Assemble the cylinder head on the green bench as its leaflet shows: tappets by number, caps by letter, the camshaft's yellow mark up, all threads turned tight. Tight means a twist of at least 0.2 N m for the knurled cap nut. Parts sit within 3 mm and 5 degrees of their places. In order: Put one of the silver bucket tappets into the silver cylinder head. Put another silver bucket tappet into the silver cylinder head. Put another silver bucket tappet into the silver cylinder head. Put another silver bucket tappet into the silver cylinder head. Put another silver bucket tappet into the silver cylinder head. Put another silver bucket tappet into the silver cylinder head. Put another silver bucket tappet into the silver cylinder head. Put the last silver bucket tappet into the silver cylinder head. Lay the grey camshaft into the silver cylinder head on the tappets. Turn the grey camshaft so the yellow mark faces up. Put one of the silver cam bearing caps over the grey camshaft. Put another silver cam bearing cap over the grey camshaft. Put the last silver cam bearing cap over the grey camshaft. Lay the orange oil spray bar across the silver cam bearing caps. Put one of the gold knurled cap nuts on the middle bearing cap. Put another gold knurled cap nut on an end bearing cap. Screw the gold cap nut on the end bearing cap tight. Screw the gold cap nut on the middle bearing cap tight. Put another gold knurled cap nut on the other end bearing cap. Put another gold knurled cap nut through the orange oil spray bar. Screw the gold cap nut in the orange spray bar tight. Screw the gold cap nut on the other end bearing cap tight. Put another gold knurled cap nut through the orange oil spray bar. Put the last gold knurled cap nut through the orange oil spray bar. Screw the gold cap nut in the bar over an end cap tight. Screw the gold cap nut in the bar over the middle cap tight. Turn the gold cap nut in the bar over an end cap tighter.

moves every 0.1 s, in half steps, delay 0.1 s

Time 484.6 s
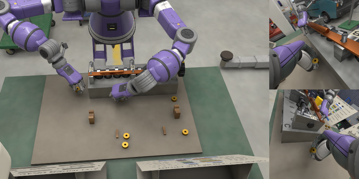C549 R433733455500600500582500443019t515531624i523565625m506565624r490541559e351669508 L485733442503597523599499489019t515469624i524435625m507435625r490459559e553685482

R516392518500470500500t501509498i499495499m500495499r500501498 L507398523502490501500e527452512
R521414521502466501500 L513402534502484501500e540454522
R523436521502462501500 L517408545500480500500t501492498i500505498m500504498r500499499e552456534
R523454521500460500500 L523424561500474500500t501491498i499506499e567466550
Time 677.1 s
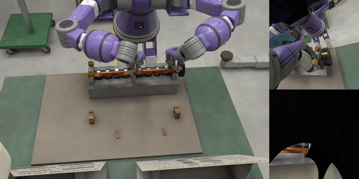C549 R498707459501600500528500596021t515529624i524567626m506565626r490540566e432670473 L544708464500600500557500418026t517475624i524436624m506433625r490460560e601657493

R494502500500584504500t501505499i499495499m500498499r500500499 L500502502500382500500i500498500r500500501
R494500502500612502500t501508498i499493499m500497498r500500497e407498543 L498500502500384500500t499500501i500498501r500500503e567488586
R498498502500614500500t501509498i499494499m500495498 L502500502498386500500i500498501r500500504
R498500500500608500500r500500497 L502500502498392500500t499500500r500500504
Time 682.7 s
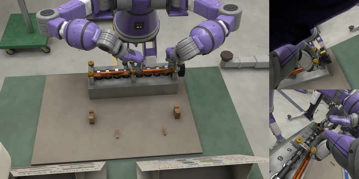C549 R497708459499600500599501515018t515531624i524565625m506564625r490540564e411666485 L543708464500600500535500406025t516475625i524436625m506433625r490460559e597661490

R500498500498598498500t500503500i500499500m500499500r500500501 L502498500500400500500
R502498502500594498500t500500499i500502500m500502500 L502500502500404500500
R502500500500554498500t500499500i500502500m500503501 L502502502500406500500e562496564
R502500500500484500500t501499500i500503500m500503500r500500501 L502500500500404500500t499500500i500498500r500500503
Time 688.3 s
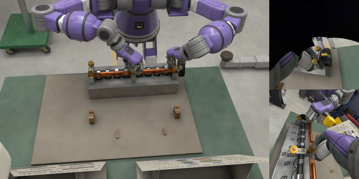C549 R497708459499600500590501457019t513529624i524565626m506563625r490542557e404664491 L544708464499600500550500413018t517470624i523439624m507436625r490458556e604667494

R500500502500458500500t502499500i500503500m500503500 L494500502500600498500t499500500i500499500m500499500r500501500
R498500498500412500500t501498500i500503500m500503500 L494500502500556498500t499500500m500498500r500501500e465484481
R500500498500396498500t500497500i500503500m500503500 L496500500500480498500t498500500i500498500m500497500
R502500498500392498500t500498500m500503500r500500501 L502500500500418500500t498500499i500497500m500497500e547492531
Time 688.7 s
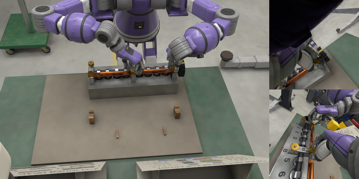C549 R497708459500600500599500486025t515527624i524568626m506566625r490542557e405665490 L543708464500600500503500400023t519474625i524437625m507435625r490458556e593664487

R504500500500388500500r500499502 L504500502500392500500t498501499
R502500500500384502500r500499505 L504500502500384500500e578496562
R500502500502384502500t500499500r500499505 L502500502500384502500
R502500500500384502500t500505500i500494500m501496500r500499507 L502498502500382502500t500499500
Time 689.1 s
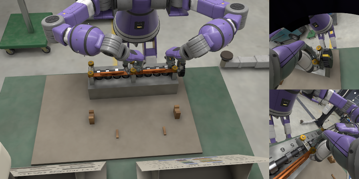C549 R497708459501600499578500562028t515526624i524570626m506569625r490541561e416670480 L543708464501600500572499430026t516475624i524435625m507432625r490458556e605663495

R502502500500384502500m501495500e599498457 L502500502500384502500e568494582
R502500500500414502500i500494500m500495500 L502498502498382500500i500499500r500501502
R500500498500500502500t501500500i499498499m500499500 L502500502498386500500t499501500i500498500m500499500r500501505
R496500498498570502500t501504499i499496499m500499499r500500499 L498498502498388502500t499498501i500502501m500503501r500501510e536476571
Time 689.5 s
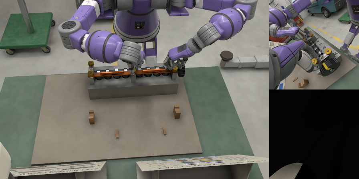C549 R498708459501600500524499597020t515529624i525566626m506564625r490540566e434671472 L544708465501600501600499504026t516474624i524434625m507432625r490459557e619662511

R494500500500598502500t501508497i499494498m500497498r500500497e415496537 L496498502498398502500t499497501m500500501r500501508
R496500500500594502500t501510497i499493498m500496498 L498498502498408502500t500496501
R500500498500592500500m500495498r500500497 L502498500498454502500t500499500i500501500m500502499
R500500500500592500500i499494498m500494498r500500497e431490544 L502500498500524502500t500496498i500502499m499505498r500500499
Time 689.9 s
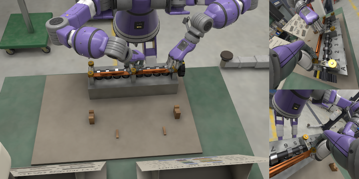C549 R497708459500600500578500563018t515531623i524564625m506565625r490540564e421670477 L543708465500600500574500567022t515471625i524436626m507431626r490460566e623657522

R500500500500592500500t501509498 L500502498500572500500t500492497i499504498m499508497r500500497e497534478
R500500500500596500500r500500497 L500502498500594500500t501490497i499505498m499508497e489544458
R500500500498604498500t501508498i499495499m499496499 L502500498500602500500t500491498m500506498r500500497
R500500500498604498500t500504499i499498500m500499500r500500499 L500500498500604500500r500500497
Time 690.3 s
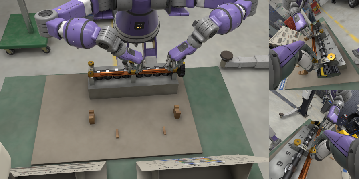C549 R497708459499600500600501500018t515530624i524564625m507564625r490540560e408668486 L544708465500600500597500522017t516468623i523438624m506434625r490460563e623662518

R500500500500598498500t500500499i500501500m500501500r500500502 L498500498500600500500
R500500500500564498500t500499500i500502500m500502500e494476510 L498500498500600500500i500502500r500500497e446506428
R500500498500492498500t500499500i500502500m500502500 L498500498500600500500m500504499
R498500498500430500500t501499500i500503500m500503500e506528488 L496500498500600498500t498490497r500499497e434496434
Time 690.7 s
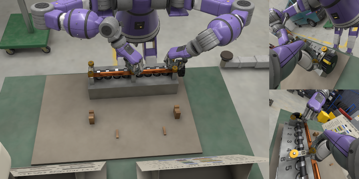C549 R497708459500600500586500449022t514528624i524565625m506565625r490540561e404662491 L544708465499600500588501453017t517469624i523439624m506436625r490460560e615666505

R498500498500402500500e521560471 L494502498500602498500
R500500498502390500500 L494502498500608498500t497492498i500501500m500502499
R500502500502388500500t500499500i500501500r500500501 L494500500500612498500t499497499m500501500r500500501e424486448
R500500500502384500500t500498500m500501500r500500502 L492500502500606498500t499500500i500499500m500499500r500501501e431454464
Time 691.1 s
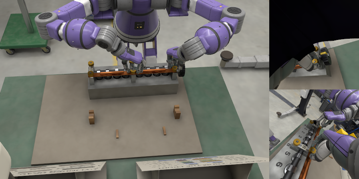C549 R497708459499600500599501516025t515527624i524568625m506568625r490540562e408671486 L544708464499600500534501406018t518470624i524439625m506436625r490459557e601666492

R500500500502382500500r500500503 L494500502500534498500t499500500i500499500m500498500r500501501e470438493
R500500500502384500500t500501500i499498500m500499500r500500503 L498500502500446498500t498500500i500498500m500497500e525462523
R504498502500382500500t500503500m500496500 L504500500498396498500t497500499i500498499m500496500e559482544
R504500502500392502500t500503501i499500500m500501500e591488463 L506502502500384498500i500497499
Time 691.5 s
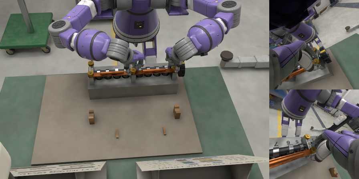C549 R497708459501600500554500584026t515527624i524568625m506568625r490540565e424673476 L543708464500600501529501404024t518475625i524437625m506434625r490460559e595657490

R500498500500468502500t500503501m500502500r500500501 L504500502500384498500i500498500
R498498500500552502500t500503500i500501500e458488515 L502498502498380500500e582496578
R496502502500604502500t500501500i500498500m500498500 L500500502498382500500i500499500r500500501
R496500502500616502500t501505498i500495499m500495499r500500498 L500498502500382500500t499501500i500498500r500500504e565490586
